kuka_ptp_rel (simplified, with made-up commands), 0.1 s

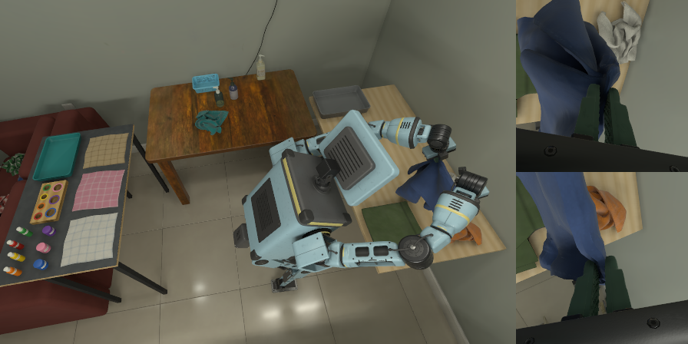R joints 155 23 -99 61 -82 86 -51, 673 -186 1196, 48 1 -88, 88 -2 48, 9. L joints 150 -3 -89 38 89 -92 -50, 679 33 1197, 47 2 -88, 88 -1 47, 8. Torso joints 362. Base. Camera -205 -541 2207, 6 55 -83, 98 -17 -4

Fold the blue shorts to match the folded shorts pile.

R: PTP_REL {A1 -0.04, A2 0.06, A3 0.00, A4 -0.03, A5 0.00, A6 -0.03, A7 -0.07}
R: GRIP(5.1)
L: PTP_REL {A1 -0.02, A2 -0.21, A3 -0.02, A4 -0.33, A5 -0.01, A6 0.00, A7 -0.13}
L: GRIP(5.6)
SET_base({forward 8.0, left 15.9, turn_left -0.02})
